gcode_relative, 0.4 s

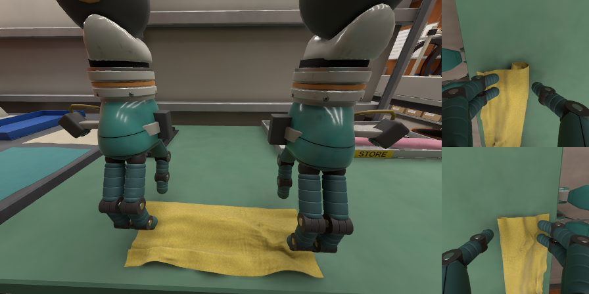R 358 -100 37, -1 0 -100, -100 6 1, 66, tips 0 -42 146, 12 41 146, -12 41 147. L 378 100 37, -2 0 -100, 100 -6 -2, 49, tips 0 33 145, 12 -32 146, -12 -32 146. Base. Head 0 26. Camera 200 0 211, 90 0 -44, 0 -100 0

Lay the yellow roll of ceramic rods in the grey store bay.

T1 G91 G1 X0.0 Y0.3 Z-3.8 A0.1 B0.1 C0.1 S66.0
T2 G91 G1 X0.3 Y-0.5 Z-4.0 A0.0 B0.0 C0.0 S49.9
